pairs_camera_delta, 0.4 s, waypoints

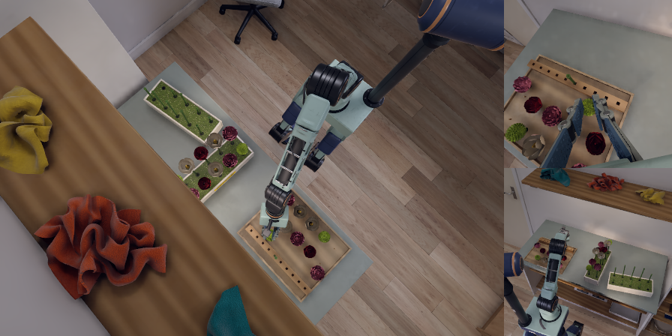R 69 262 1077, -5 64 77, -99 -11 2, 22. Base. Camera 1260, 0 -18 -98

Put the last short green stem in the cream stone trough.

position x=+29 y=+70 z=+16 rotation rx=-0.4 ry=-0.1 rz=+0.1 | base forward=+0 left=+0 turn_left=+0.0
